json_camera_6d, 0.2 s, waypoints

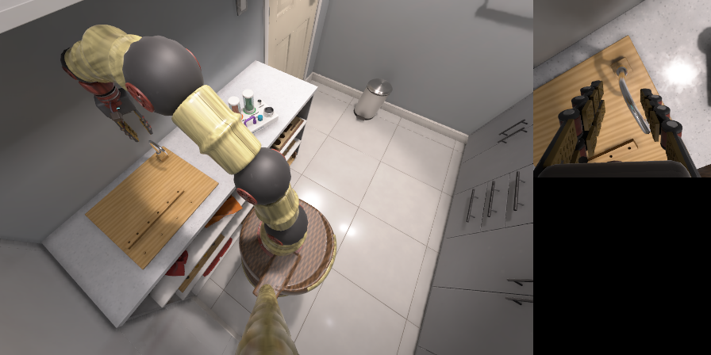R -505 -183 745, -6 42 91, 87 -42 25, 46. Base. Camera 795, 0 -45 -89
{"arm": {"position": [-0.505, -0.183, 0.745], "rotation": [-0.487, -0.804, 0.342, 0.872, -0.422, 0.249], "gripper": 0.046}, "base": [0.000, 0.000, 0.000]}

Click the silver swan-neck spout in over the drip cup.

{"arm": {"position": [-0.506, -0.170, 0.774], "rotation": [-0.487, -0.804, 0.341, 0.872, -0.422, 0.249], "gripper": 0.046}, "base": [0.000, 0.000, 0.000]}
